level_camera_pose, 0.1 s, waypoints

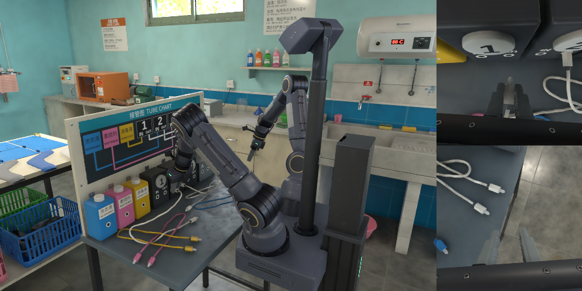R 166 574 1563, -34 94 6, 18 0 98, 30. L -198 599 1239, -30 92 26, 65 0 76, 15. Base. Camera 691, 0 31 95, 100 1 0
R542644641466594506518500598030 L450650560470592526565500576015 B500500500

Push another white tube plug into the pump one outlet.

R542644641465594506518500598030 L448657562467592522555500584000
